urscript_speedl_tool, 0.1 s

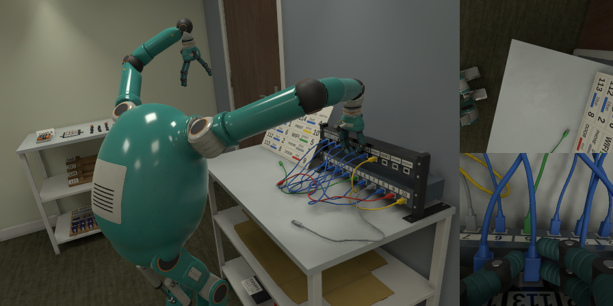R 399 452 1100, 5 99 12, -51 -8 86, 9, tips 0 -17 145, 12 8 146, -12 9 147. L -178 179 1548, 7 98 17, 81 -15 56, 126, tips 0 75 145, 12 -74 147, -12 -74 147. Base. Camera 1413, -4 35 94, 99 11 0

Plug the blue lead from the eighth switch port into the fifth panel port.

speedl(in_tool([0.000, 0.000, 0.000, 0.00, 0.00, 0.00]), a=5) # right
rq_move(255) # right
set_thumb([0.000, 0.043, -0.038]) # right
set_index([0.000, -0.031, -0.025]) # right
set_middle([0.000, -0.038, -0.028]) # right
speedl(in_tool([0.000, 0.000, 0.000, 0.00, 0.00, 0.00]), a=5) # left
rq_move(0) # left
set_thumb([0.000, 0.000, 0.000]) # left
set_index([0.000, 0.000, 0.000]) # left
set_middle([0.000, 0.000, 0.000]) # left
set_base([0.000, 0.000, 0.00])
